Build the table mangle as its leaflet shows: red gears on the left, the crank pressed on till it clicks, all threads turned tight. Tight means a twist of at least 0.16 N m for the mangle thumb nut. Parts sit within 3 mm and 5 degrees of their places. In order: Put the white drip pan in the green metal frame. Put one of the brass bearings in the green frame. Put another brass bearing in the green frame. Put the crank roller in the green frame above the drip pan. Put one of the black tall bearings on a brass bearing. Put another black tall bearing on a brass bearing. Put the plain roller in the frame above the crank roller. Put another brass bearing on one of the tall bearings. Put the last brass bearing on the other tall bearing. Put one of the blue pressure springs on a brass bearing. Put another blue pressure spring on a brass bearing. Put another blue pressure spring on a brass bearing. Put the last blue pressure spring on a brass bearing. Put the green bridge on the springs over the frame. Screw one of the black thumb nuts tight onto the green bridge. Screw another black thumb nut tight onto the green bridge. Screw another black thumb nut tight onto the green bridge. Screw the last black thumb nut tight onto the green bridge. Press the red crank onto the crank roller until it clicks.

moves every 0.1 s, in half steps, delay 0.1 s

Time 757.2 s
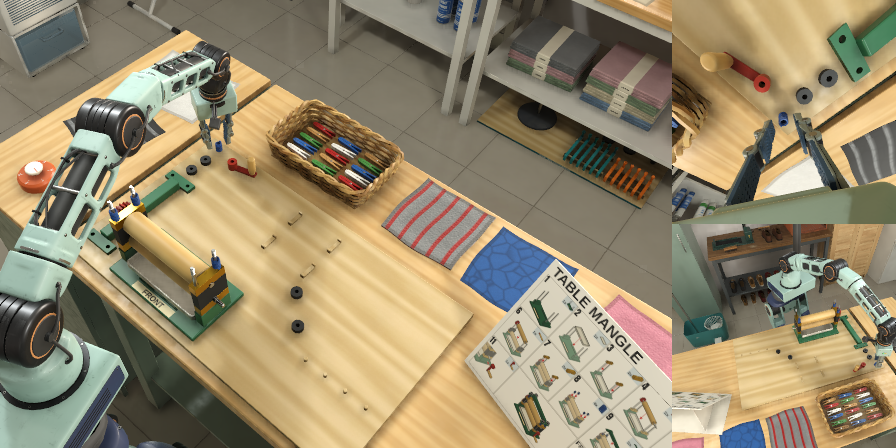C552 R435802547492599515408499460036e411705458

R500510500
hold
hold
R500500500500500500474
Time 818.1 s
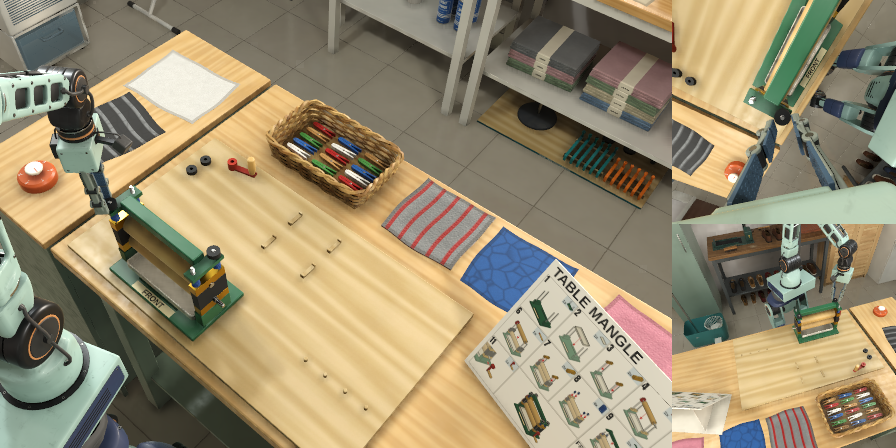C552 R392757460499600498508498400029e386641386

R555500498
R545500503
R514500508
R475500506
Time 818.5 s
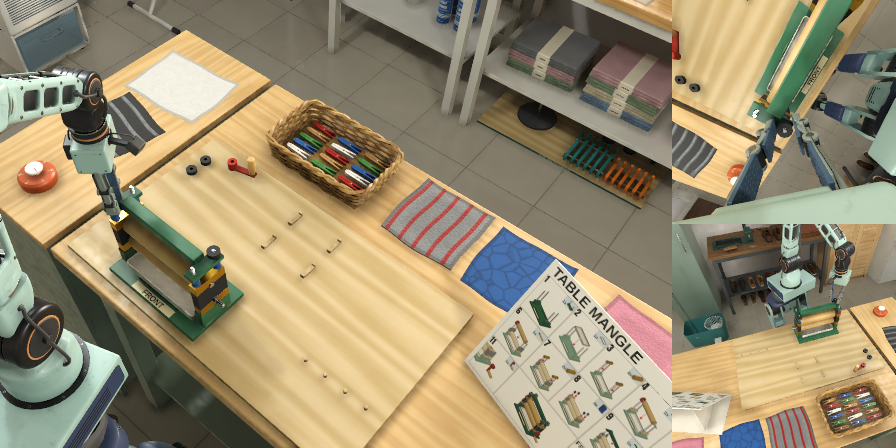C552 R399757461498600498508498400029e387641388

R451500501
R460500490
R488500486
R529500490
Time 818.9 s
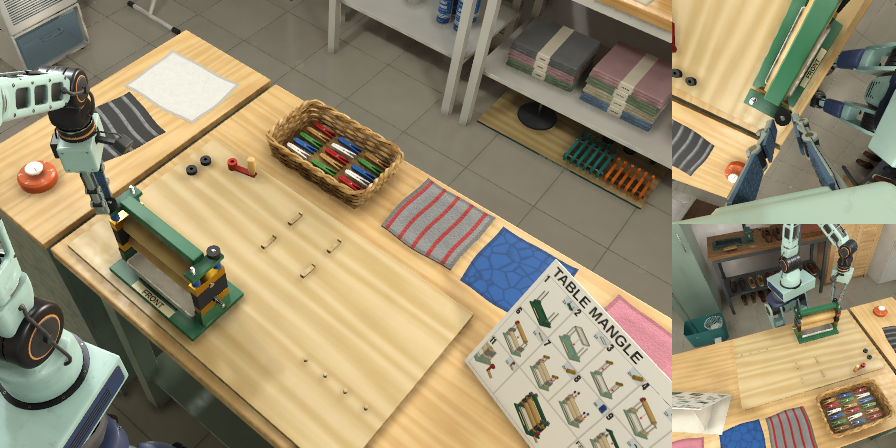C552 R392757460499600498508498400029e386641386

R555500498
R546502504
R520502510
R477500507
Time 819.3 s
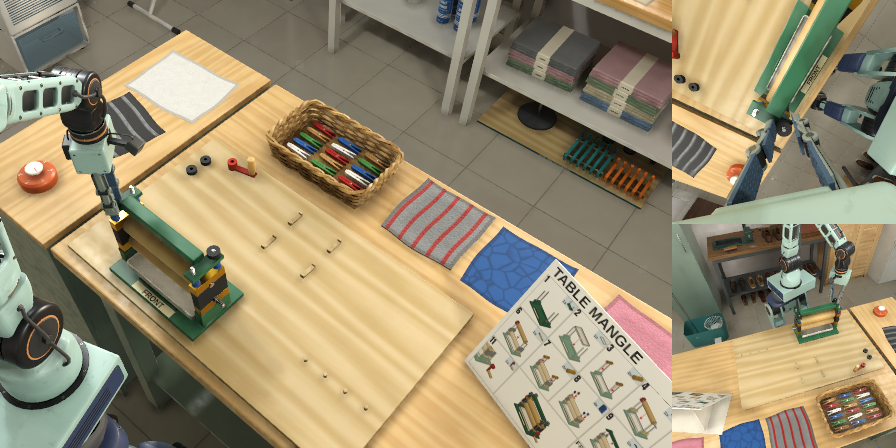C552 R399757461498600498508498400029e388641388

R451500501501496498500
R474500496501476498500
R510500495500460500490
R521500496499470502500
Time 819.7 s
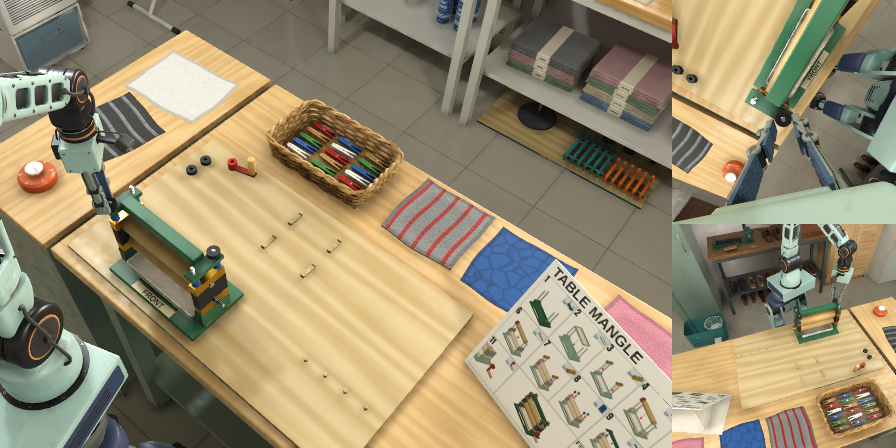C552 R393757461499600498516498401029e386641387

hold
hold
R504500498500502500500
R504500498500516500490
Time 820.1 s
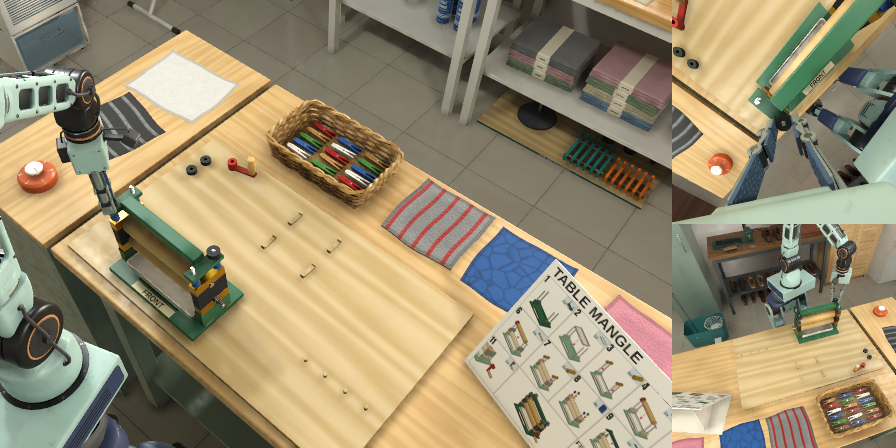C552 R395757461498600498529498404026e387641387

R505500499500532500500
R504500498498540499500
R504500498498540499500
R502500497498540499500
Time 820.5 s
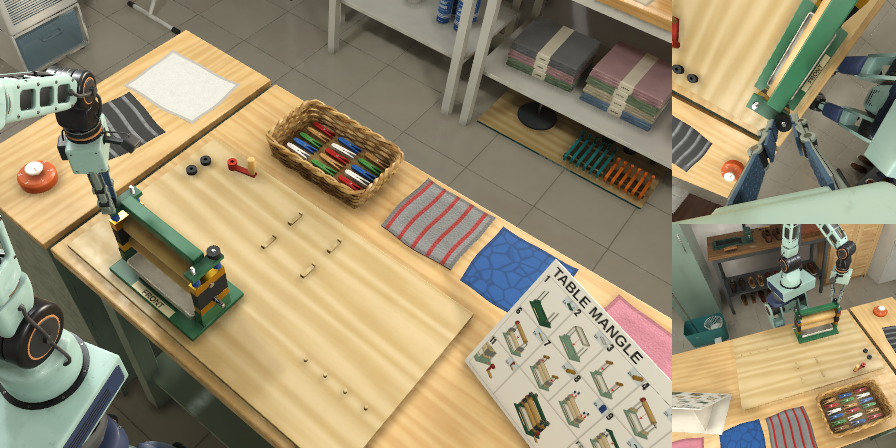C552 R396757461498600498508498400024e387641387

R500500496498540499500
R500500496498526499500
R502500497
hold
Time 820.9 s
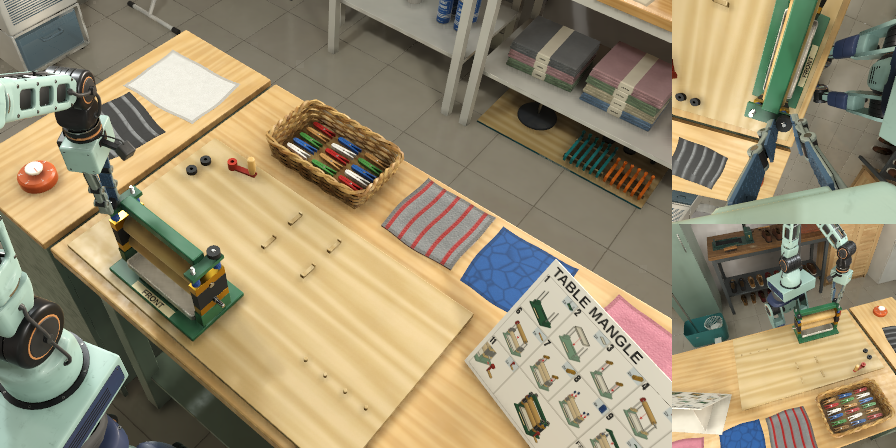C552 R395757461499600498488498401025e387641387

R502500497500506500500
hold
hold
R502500497498504499514
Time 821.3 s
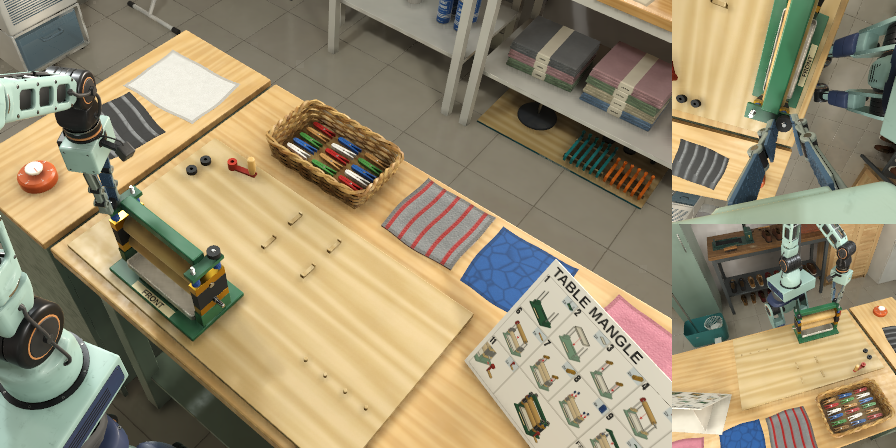C552 R395757461498600498488498401025e387641387

hold
R501500498500504500500
hold
hold
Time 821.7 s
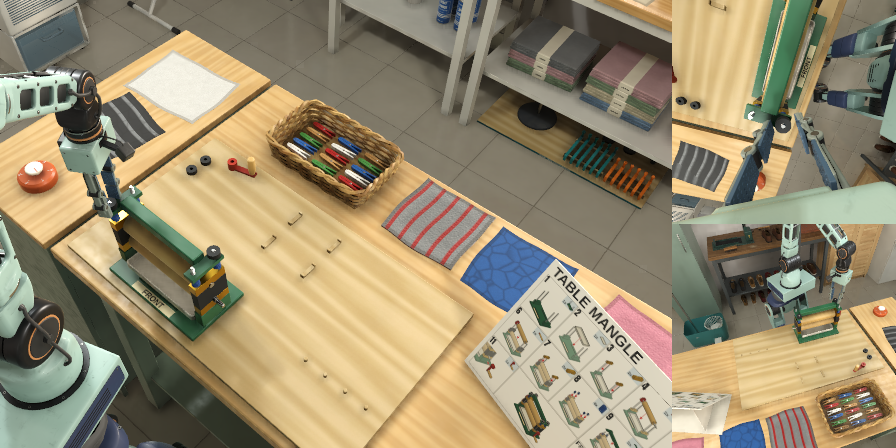C552 R396757460499600498486498401039e387641387

hold
R498480499
R499462502500498500500
R504454512500490500500
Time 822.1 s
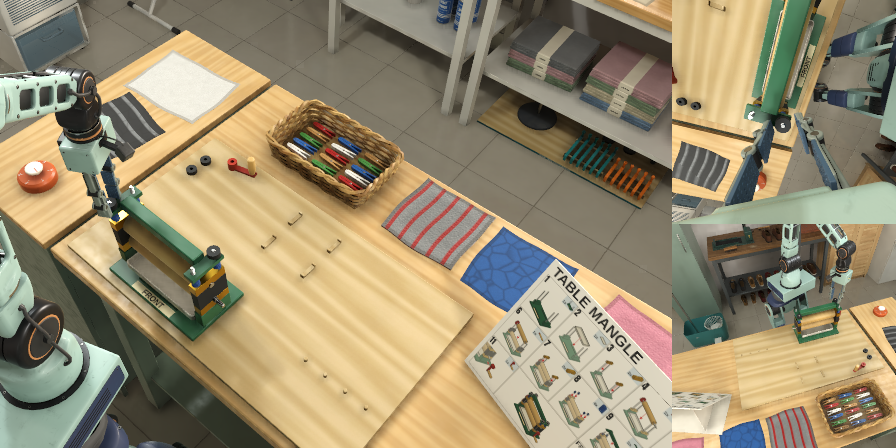C552 R396754460499600498486498401039e386641385

R514462532500480500504
R524478561500460500500
R529494583500444500500
R536510596501436498500e544522587
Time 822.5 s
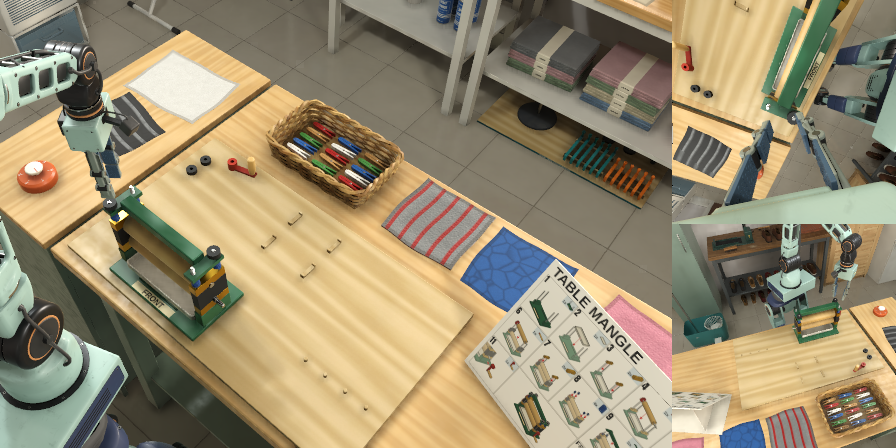C552 R398747467499600498503498400043e388642389

R538522600501432498500
R539534598503434499500
R535542598503434499500
R534548595503436499500
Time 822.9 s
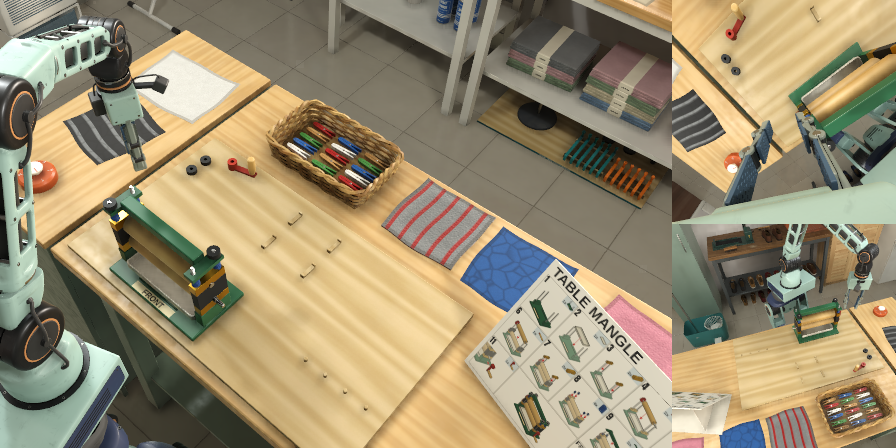C552 R407753491499600498556499417043e400651414

R535554593503438499500
R534562588503440499500
R531568584503444499500
R530576579503448499500
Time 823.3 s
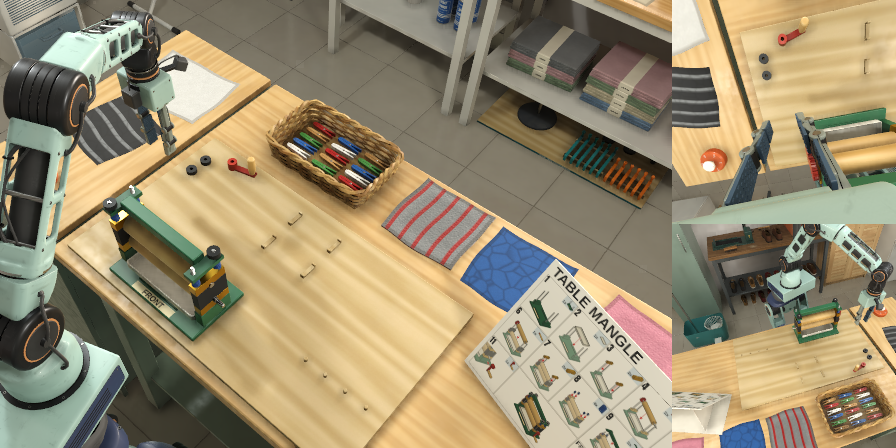C552 R413763509499600498584499446043e407661428

R526582569502454501500
R520586556503462499500
R516584543503472499500
R510574527503482499500
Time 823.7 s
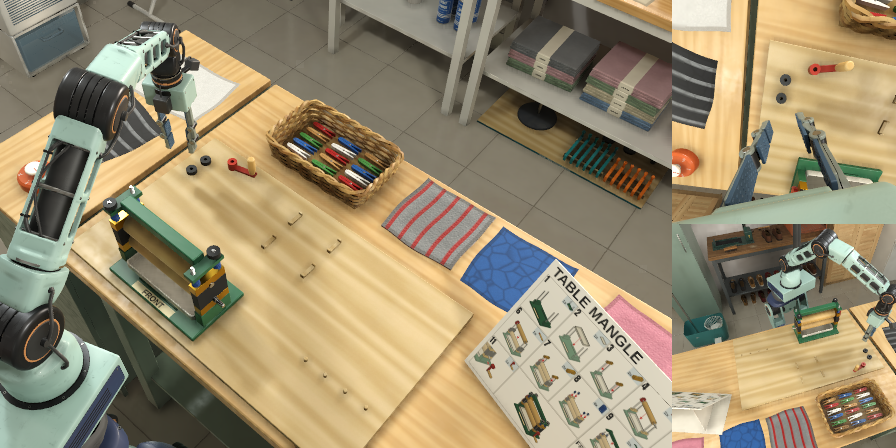C552 R419783525499600498598501481043e414682445

R506564517503490499500
R500546507503494499500
R499530502
R500514500
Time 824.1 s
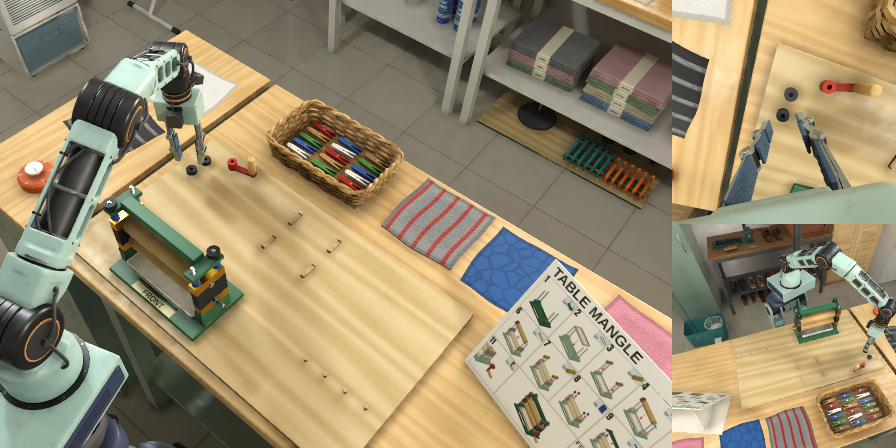C552 R420795528499600499599501488043e416687449

hold
hold
hold
R500514500
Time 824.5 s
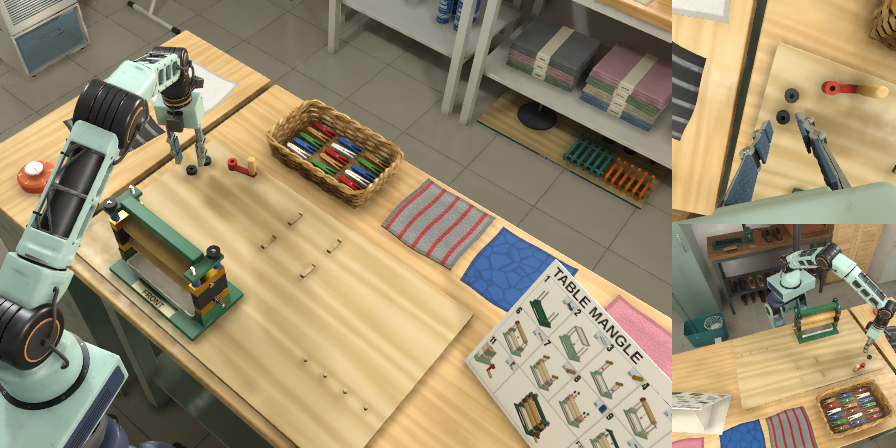C552 R420797528499600499599501488043e416688449

R498528499
R498536499498500499500
R499534502
R499526502
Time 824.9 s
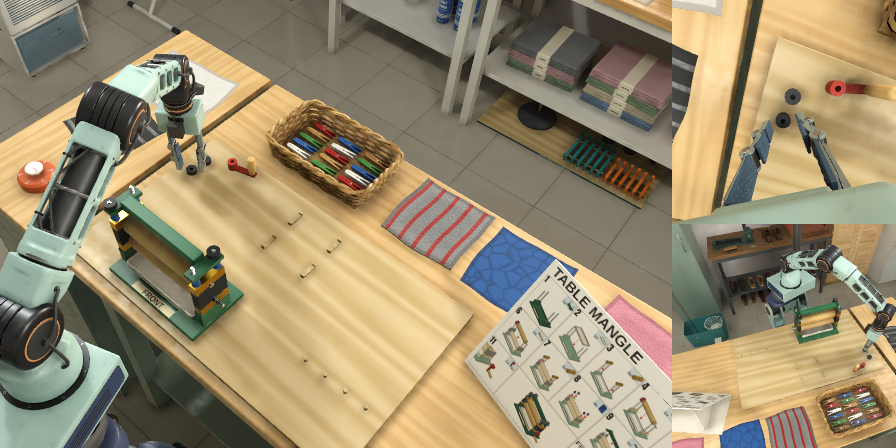C552 R420803528500600499599500488043e416690450

R500518500
hold
R500502500
R500500500500500500477
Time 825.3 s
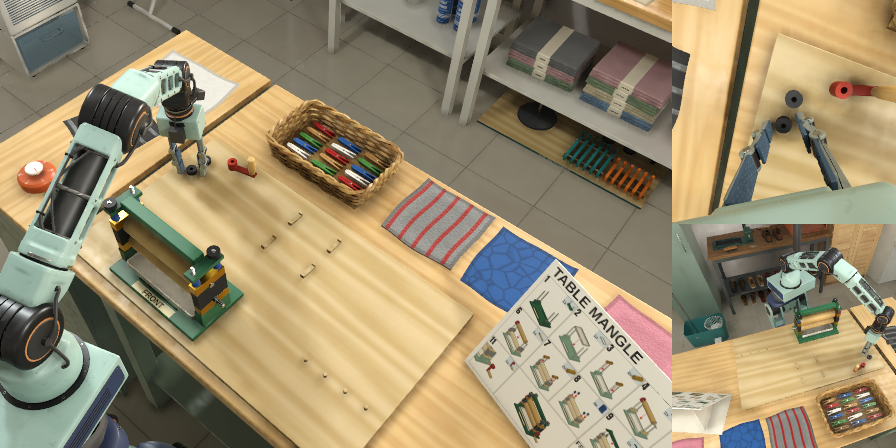C552 R420806528500600499599500488043e415693452

hold
hold
hold
hold
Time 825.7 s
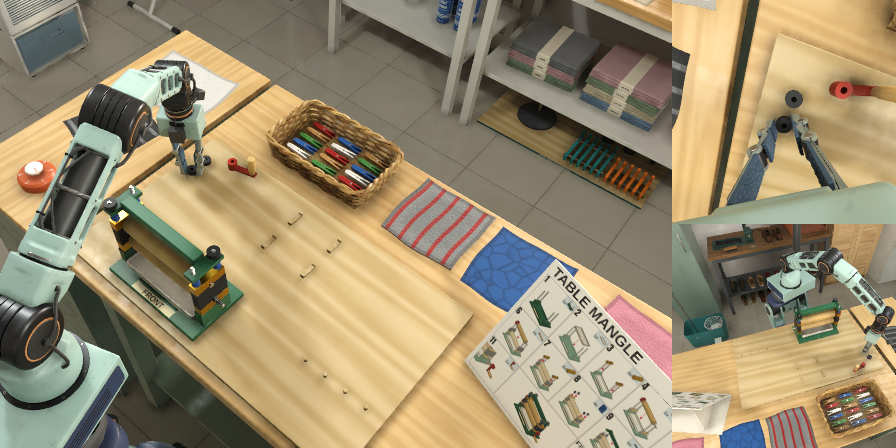C552 R420806528500600499599500488026e415693452

hold
hold
R500500500500500500490
hold
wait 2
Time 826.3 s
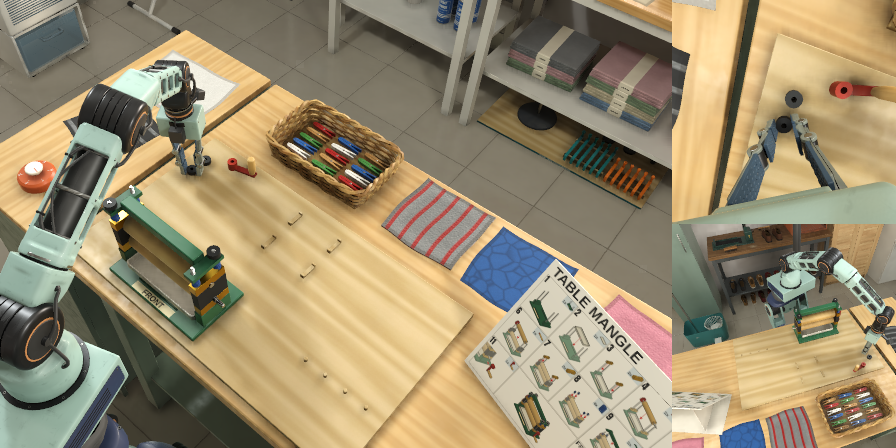C552 R420806528500600499599500488026e415693452

hold
R498482499
R499462497
R497434493500498500500e505466480
R495418485499494502500e504454470
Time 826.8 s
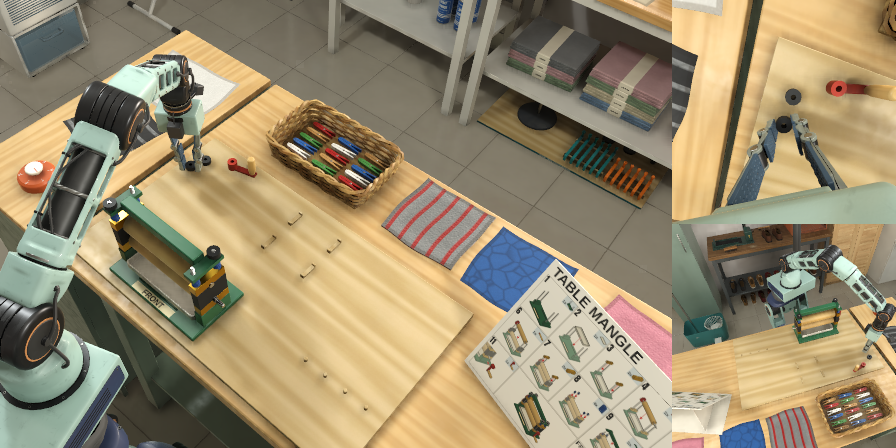C552 R420798527500600499599500489026e416688449

R491410472500488500500e499438460
R484412457500480500500
R480416444497474501500
R478424436497470501500
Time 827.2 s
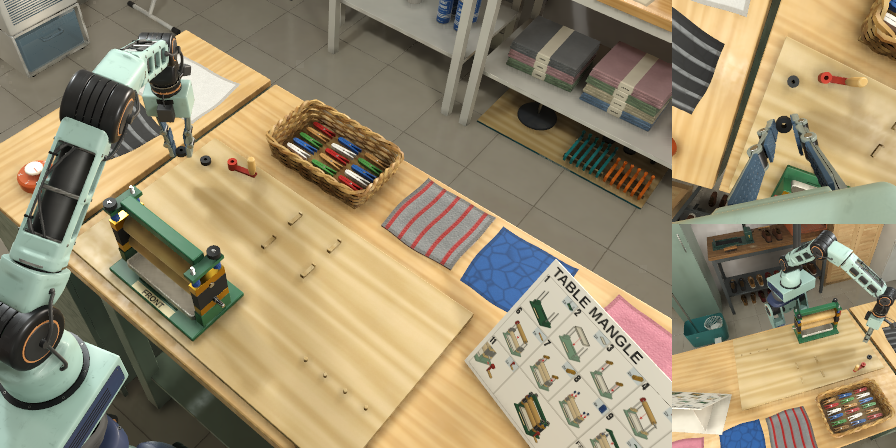C552 R417781520500600500600500500026e415677441

R474432431497468501500
R473436425497466501500
R472440422497464501500
R471444420499462502500
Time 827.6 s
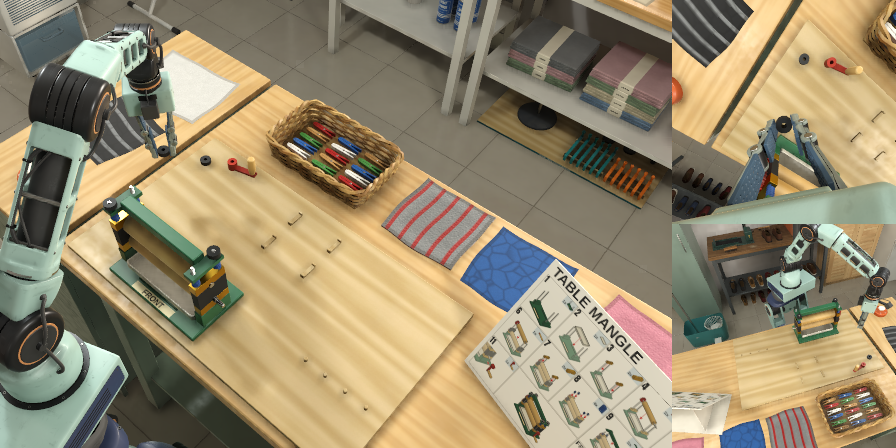C552 R411765503500600499596500528026e412659422

R471448417499462502500
R469454416497462501500
R473460425497464501500
R475466433497468501500
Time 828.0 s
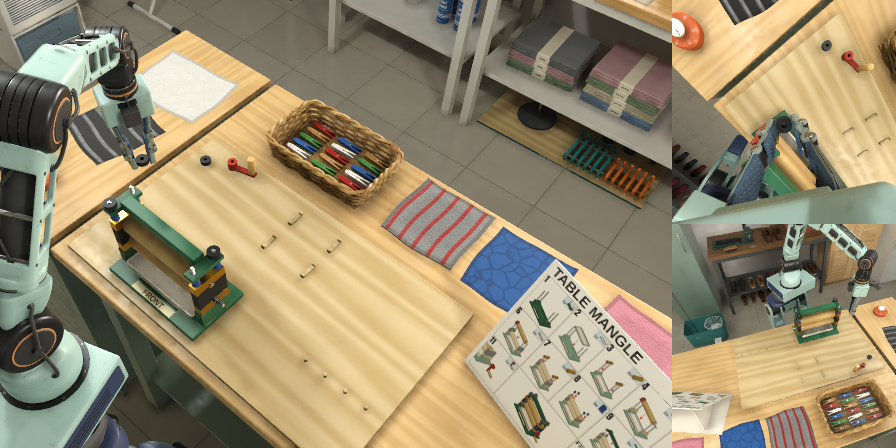C552 R405754486500600500585500553026e405648405

R479474445497474501500
R484482457497480501500
R488488469497484501500
R493492480499490502500
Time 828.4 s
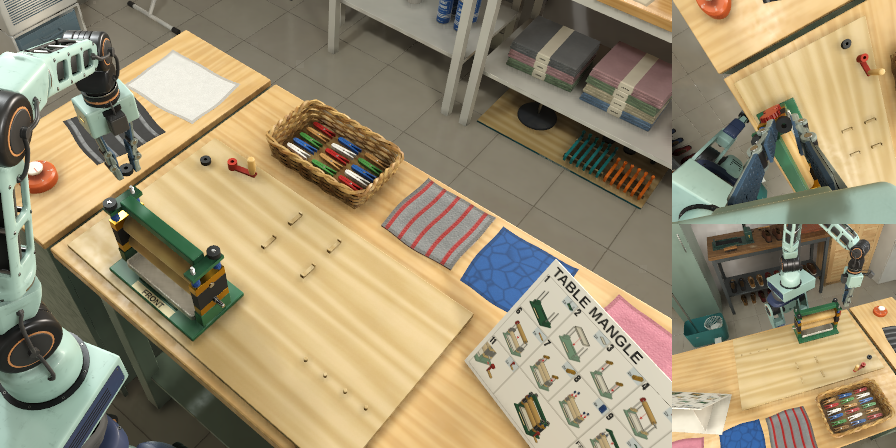C552 R402750476500600499576501565026e399644397

R496496491
hold
R500500500498500499500
hold
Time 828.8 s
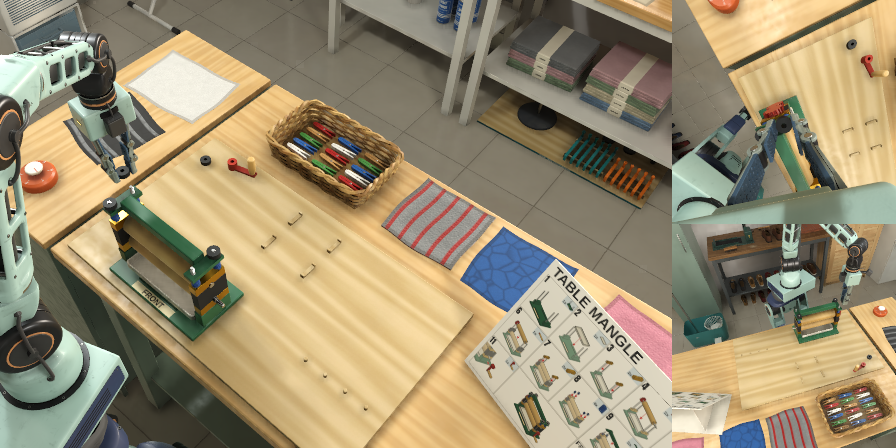C552 R401749474499600499574502567026e397644394

hold
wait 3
R501502498
R505504496
R506504494
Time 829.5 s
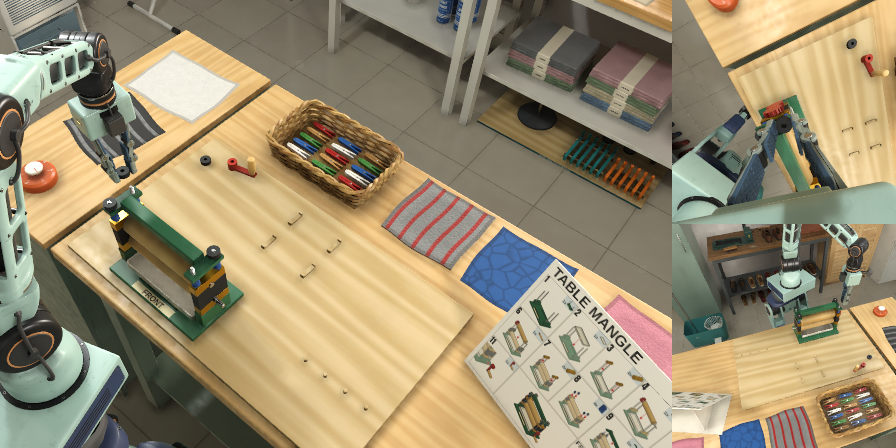C552 R401749474499600498574501568026e397644395

R506506494
R506506494
R506506494501500498500
R506504494
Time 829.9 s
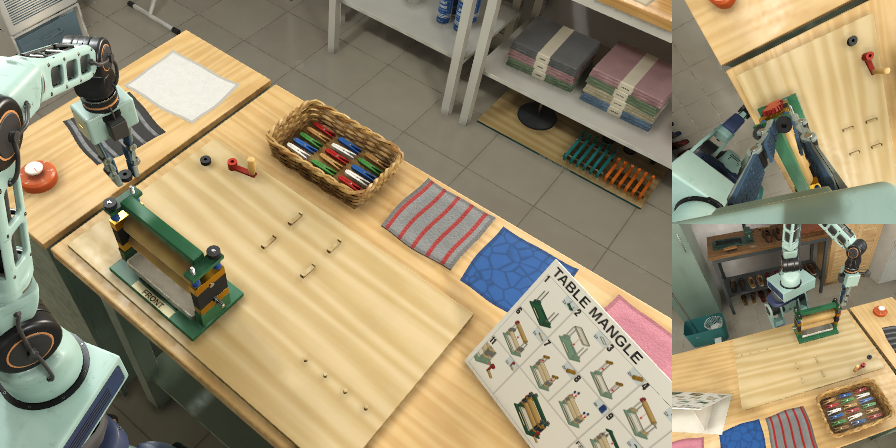C552 R402750473499600498574502568026e397643394

R507504492
R507506492
R506508494
R503508495
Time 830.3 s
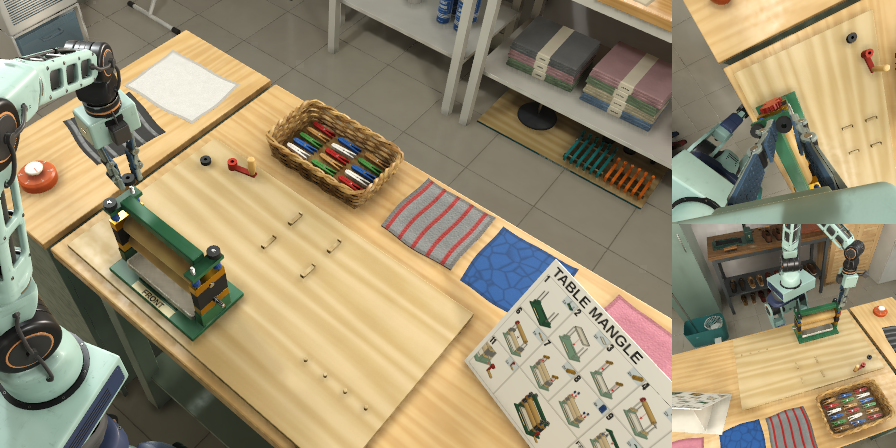C552 R404752472500600499574501568026e396643393

R502510497
R501510498
R500510500
R500510500
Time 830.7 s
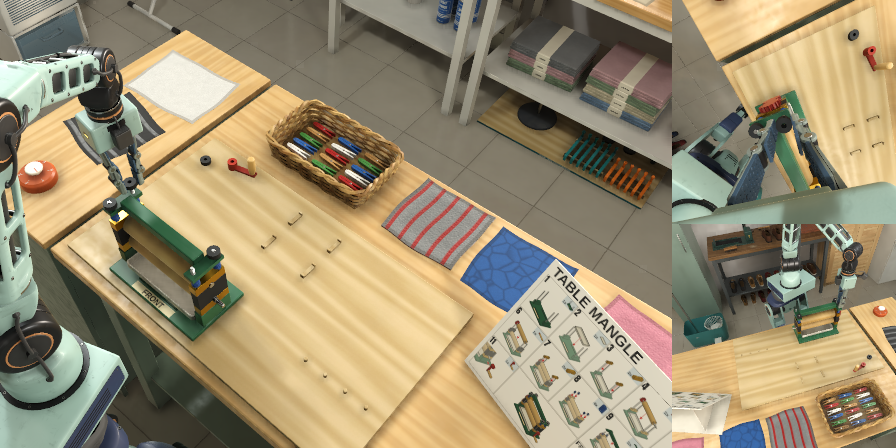C552 R404754471500600499574501567026e396643393

R500498500
hold
hold
hold
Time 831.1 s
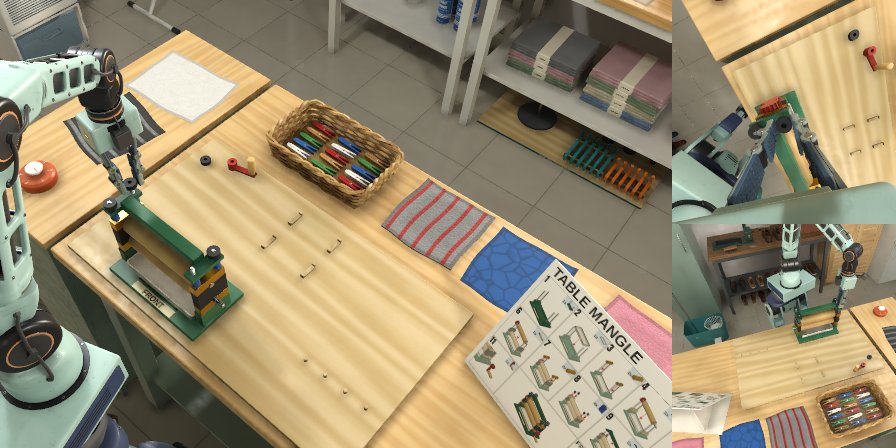C552 R404754471500600499574501568026e396643393

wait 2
R502500501
hold
R501500503
R499500502
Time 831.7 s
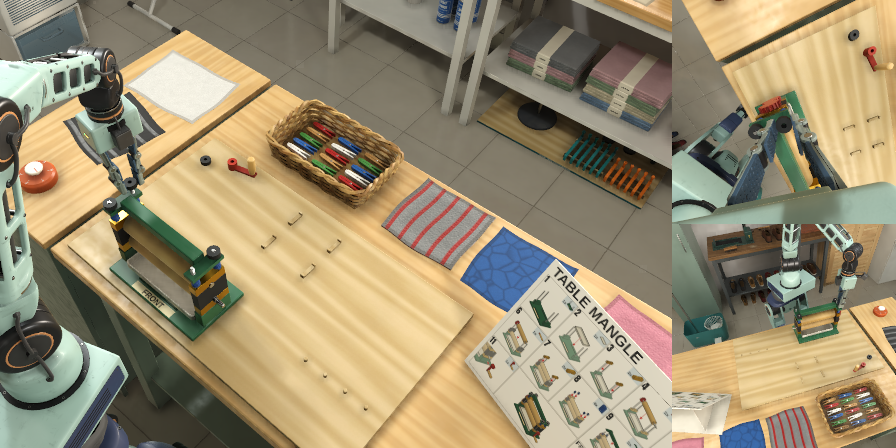C552 R404754471500600499574501568026e397643394

hold
R498500499
R499500497
R500500496
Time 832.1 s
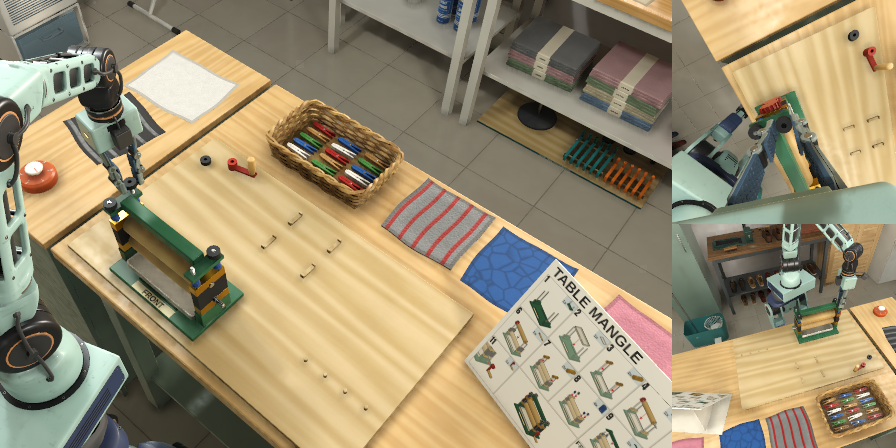C552 R404754471500600499574501567026e397643394

R502500497
hold
R504500498
R505502499
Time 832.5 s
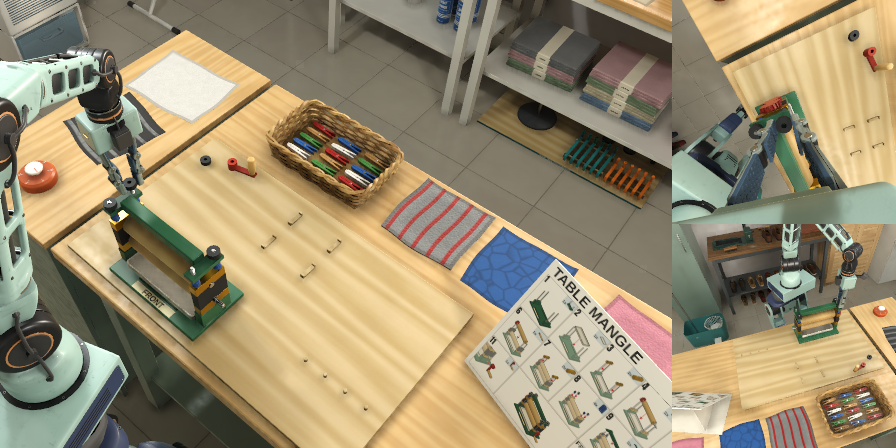C552 R404754471500600499574500568026e396643393

hold
R504500500
R503500502
R502500504
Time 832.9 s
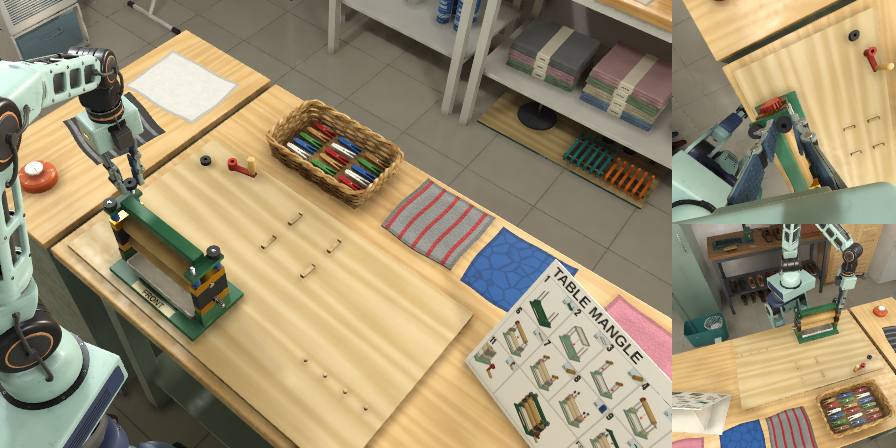C552 R404754471500600499574501568026e397643394

R501500503
R499502502
hold
hold
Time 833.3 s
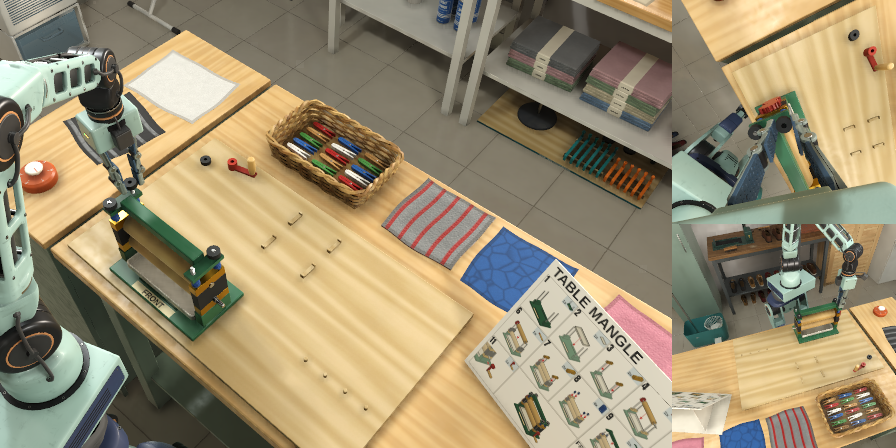C552 R404754471500600499574501567026e397643394

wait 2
R500506500
R500508500
R500510500
R501510498502500501500
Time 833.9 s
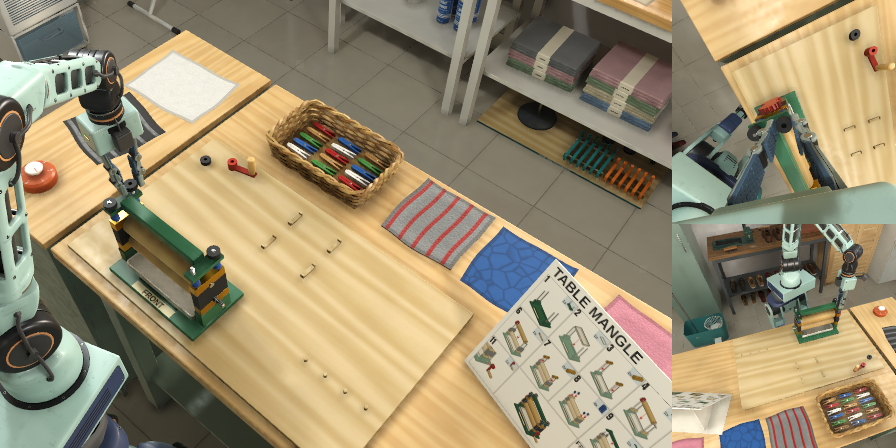C552 R404755471500600499574501567026e397644394

R501508498
R502504501
R502504501
R500500500
R502500501
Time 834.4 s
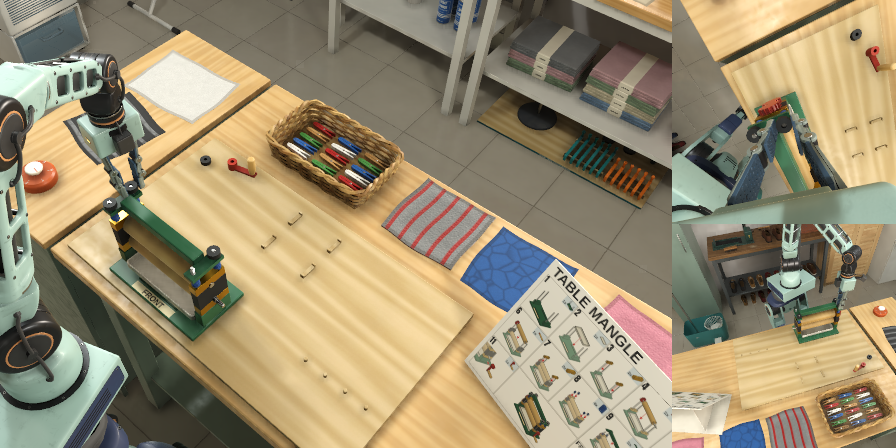C552 R404756471500600500574501568026e398644394

hold
hold
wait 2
R502500501500506500500
R502500501500536500500
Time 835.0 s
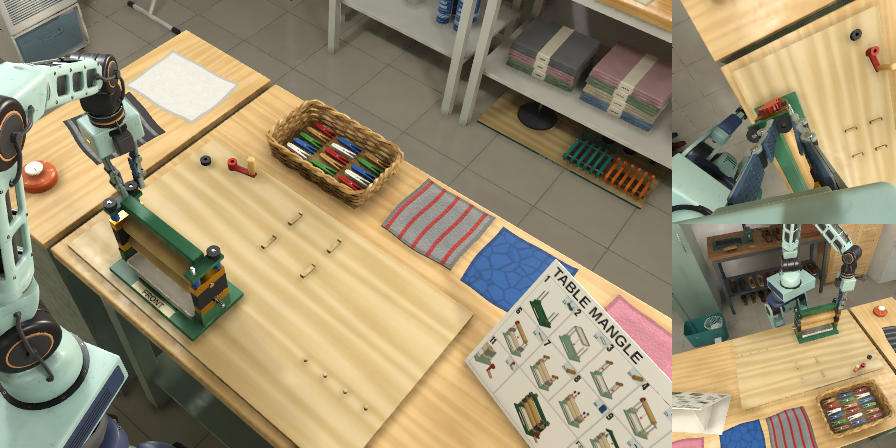C552 R404756471499600500574501568026e398644394

R502502501500570500500
R500502500500586500500
R500502500500582500510
R500500500500550500503
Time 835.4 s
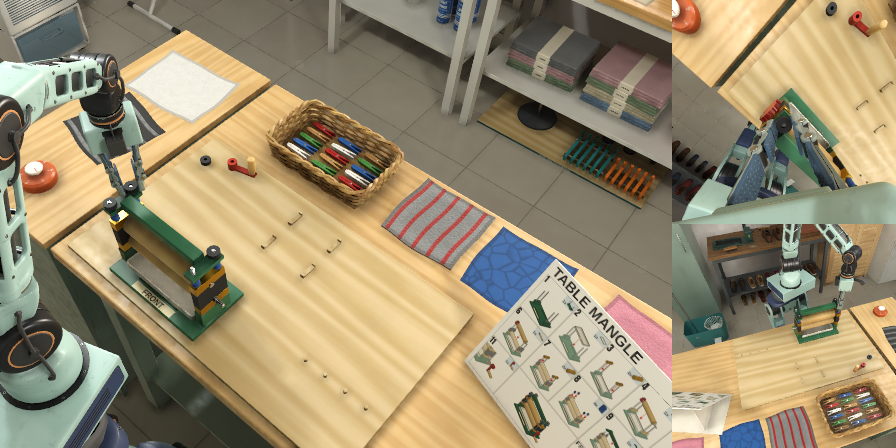C552 R404757471500600499597500523026e396644395

R500500500
R505498487
R510500480499500502500
R507500509
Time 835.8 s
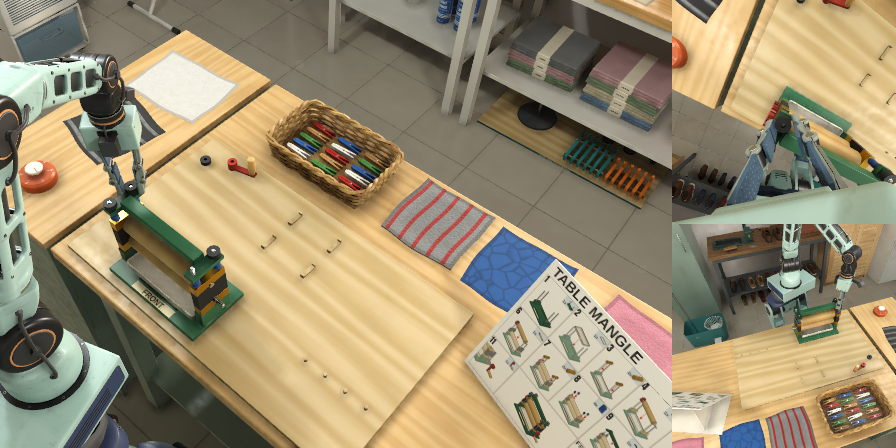C552 R404757470500600499600500508029e396643394

R500500542
R493500543
R487500513501500498500
R490500470
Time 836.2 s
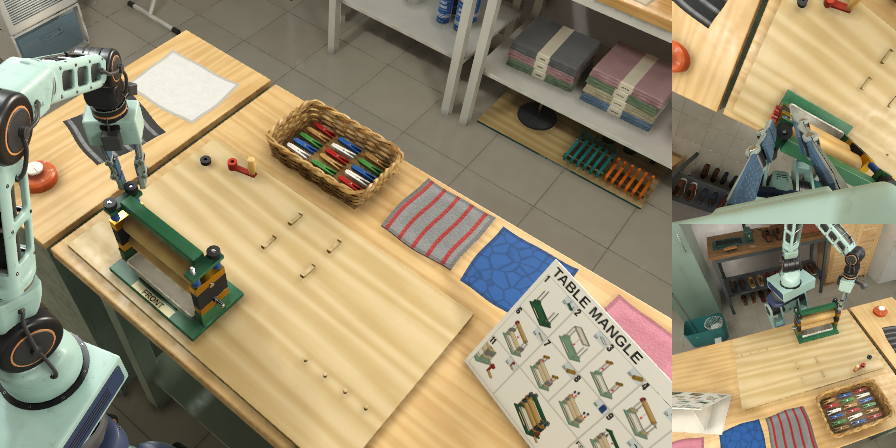C552 R404757475499600498600501508029e399645398

R499500448
R509500458
R512500488
R509500528
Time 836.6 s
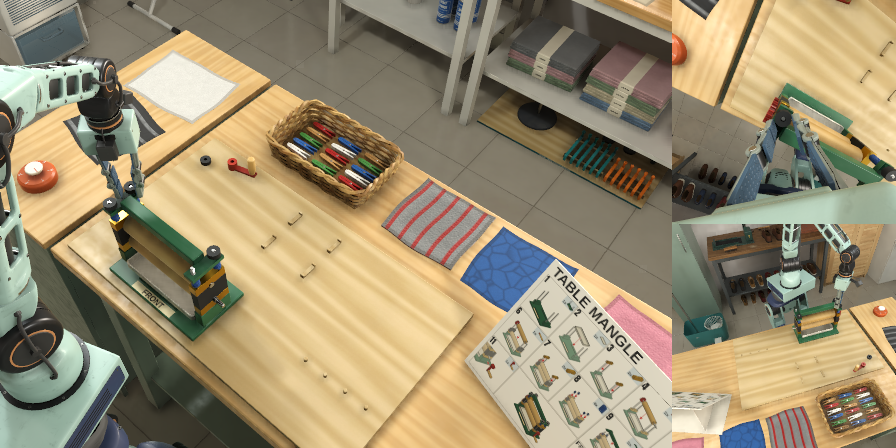C552 R404757468500600499600500508029e394643392

R500500551
R493500543
R487502513
R491500472
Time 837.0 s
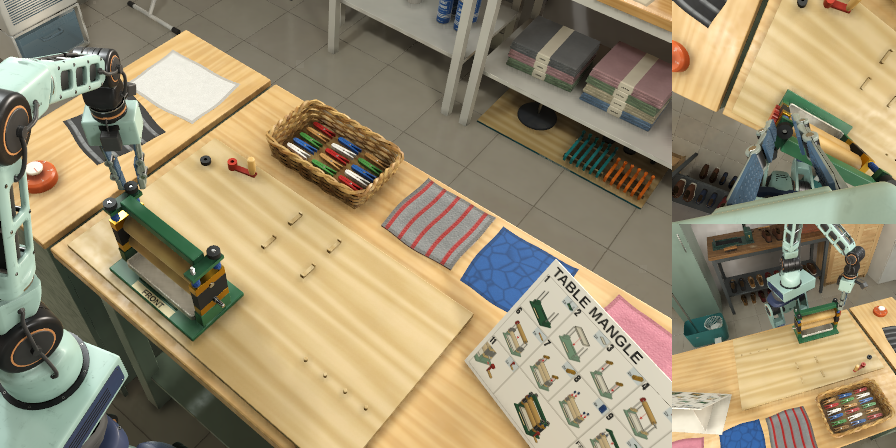C552 R404757475499600498600501508029e398645398

R500498449
R509498458
R512500488
R510502529
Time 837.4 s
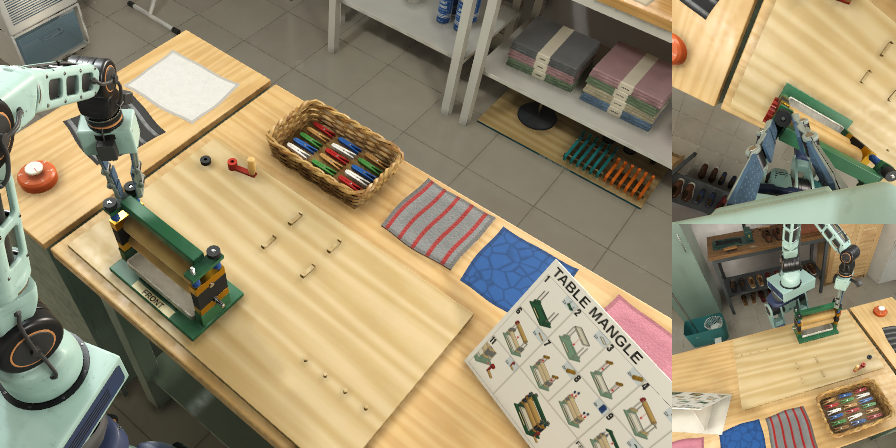C552 R404756467500600499600500508029e394643392

R500502551
R493500543
R489500514
R491500472
